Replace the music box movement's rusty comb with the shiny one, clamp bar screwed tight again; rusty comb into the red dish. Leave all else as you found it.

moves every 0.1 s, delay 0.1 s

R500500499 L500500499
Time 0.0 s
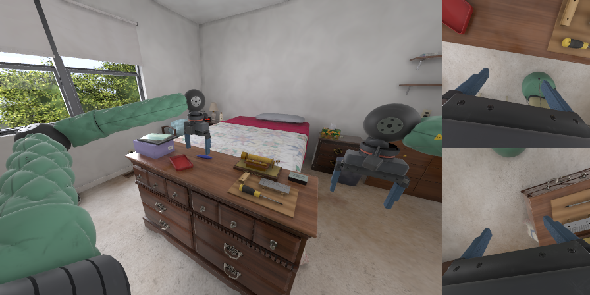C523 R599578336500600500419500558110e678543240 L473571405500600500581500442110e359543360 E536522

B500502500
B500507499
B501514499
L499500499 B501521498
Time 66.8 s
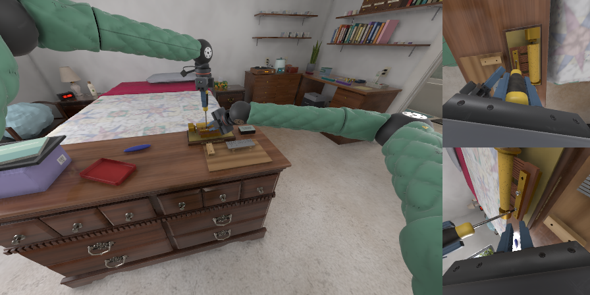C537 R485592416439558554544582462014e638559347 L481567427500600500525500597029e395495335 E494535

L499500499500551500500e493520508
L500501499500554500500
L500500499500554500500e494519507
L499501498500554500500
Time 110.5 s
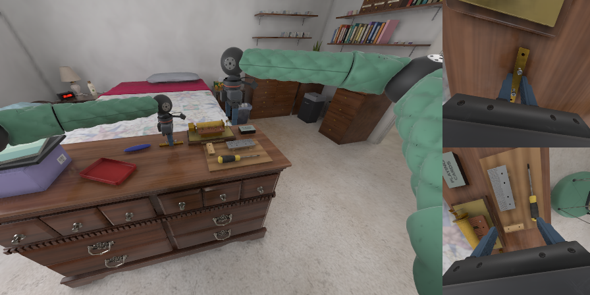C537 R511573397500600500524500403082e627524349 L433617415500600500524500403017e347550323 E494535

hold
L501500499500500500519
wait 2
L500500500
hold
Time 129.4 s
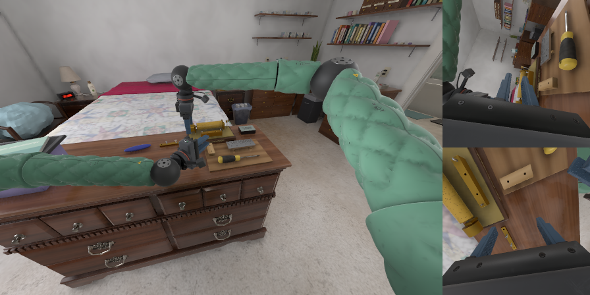C537 R466587404500600500509500400082e586527366 L486586378552500586500600500022e335569310 E494535

R554499510500496500500e543504489
R554501509500496500500e542506488
R553502507500496500500e541508487
R553503506500497499500e540506485
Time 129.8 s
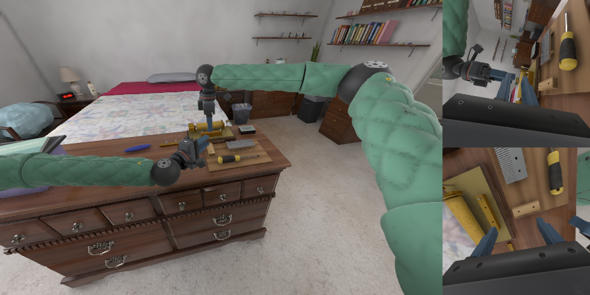C537 R489587408500600500515500401082e606529361 L486586378552500586500600500022e335570310 E494535

R553505504500497499500e539507484
R552507502500497500500e538509483
R553509501500498500500e539510481
R551512501500498500500e536511481
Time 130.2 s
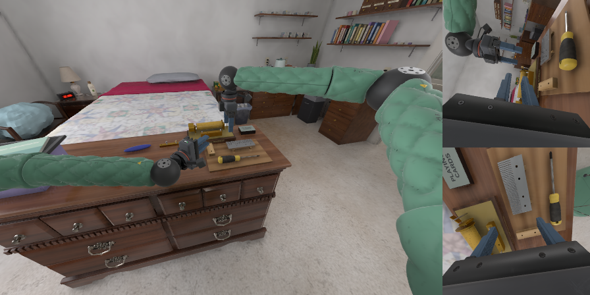C537 R512589411500600500520500402082e624531353 L486586378552500586500600500022e335570310 E494535

R545516500e531512483
R534520500500499500500
R518522500
R505518499
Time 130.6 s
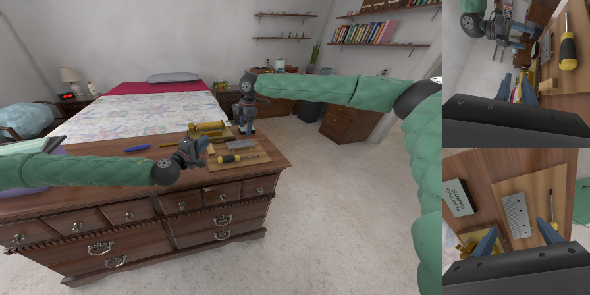C537 R531596411500600500522500403082e638536345 L486586378552500586500600500022e335570310 E494535

R499508499
hold
hold
hold
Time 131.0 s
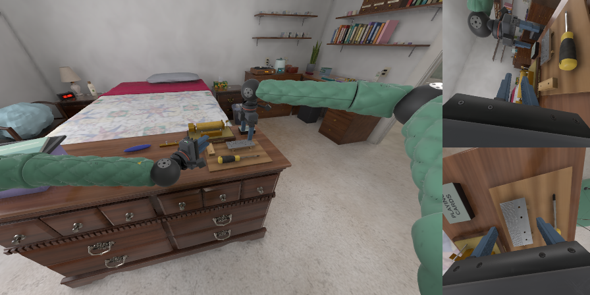C537 R532600411500600500523500403082e639539345 L486586378552500586500600500022e335570310 E494535

hold
hold
R499500499
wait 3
R499511499
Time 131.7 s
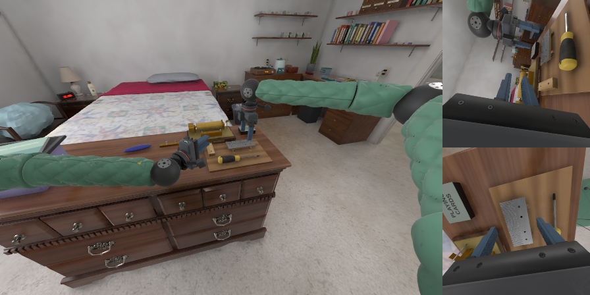C537 R532600411500600500523500403082e639539345 L486586378552500586500600500022e335570310 E494535

R499521499
R500526499e497511504
R500524499500499500500e496508504
R500520499
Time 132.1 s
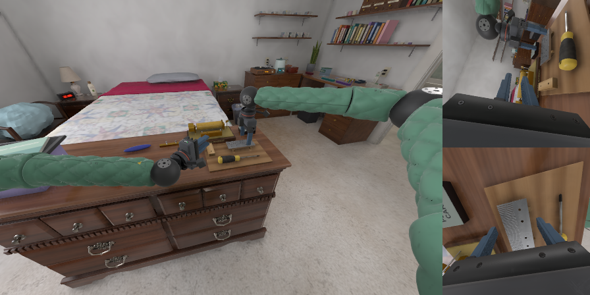C537 R532609411500600500523500403082e639542346 L486586378552500586500600500022e335570310 E494535

R500515499
R500508499
hold
hold
